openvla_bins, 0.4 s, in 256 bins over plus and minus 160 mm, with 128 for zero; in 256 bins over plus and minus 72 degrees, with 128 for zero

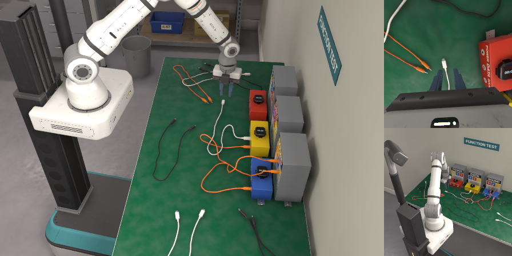R 144 -149 1674, 1 74 67, 96 18 -21, 25. Base. Camera 1090, 0 -73 -68

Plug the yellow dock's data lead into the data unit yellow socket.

126 122 136 128 123 123 59 128 128 128
